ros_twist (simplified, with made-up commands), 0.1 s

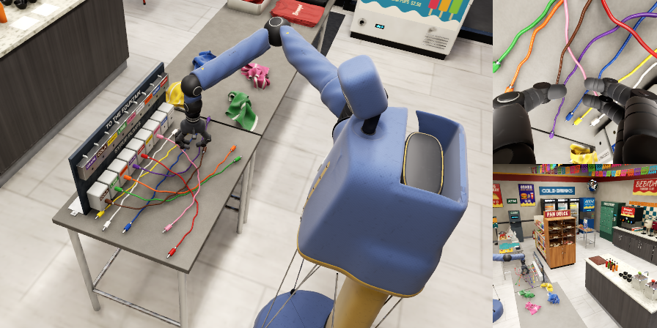R 749 -346 101, 4 -9 -99, 92 39 0, 25, tips 0 -24 158, 15 23 160, -15 23 160. Base. Camera 150 1082 1547, 16 -69 -71, -95 -30 8

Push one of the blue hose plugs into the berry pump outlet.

twist: {linear: {x: -0.063, y: -0.201, z: 0.004}, angular: {x: -0.05, y: -0.02, z: -0.52}}
gripper: {position: 0.025}
thumb: {thumb_x: 0.000, thumb_y: 0.000, thumb_z: 0.000}
index: {index_x: 0.000, index_y: 0.000, index_z: 0.000}
middle: {middle_x: 0.000, middle_y: 0.000, middle_z: 0.000}
cmd_vel: {linear: {x: 0.000, y: 0.000}, angular: {z: 0.00}}
